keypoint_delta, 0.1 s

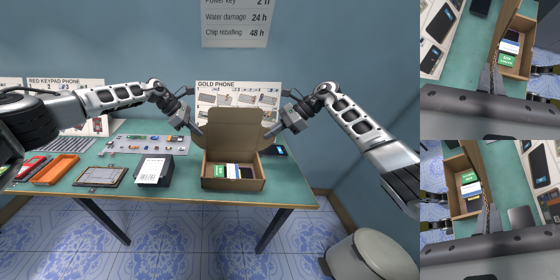R 216 329 442, -64 77 7, 10 0 99, 2. L -41 329 455, 64 76 0, 0 0 -100, 3. Base. Head 3 39. Camera 496, 0 63 78, 100 0 0

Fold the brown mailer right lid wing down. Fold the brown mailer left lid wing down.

R497500486499500516507500524 L501500485502500518495500526 E501500
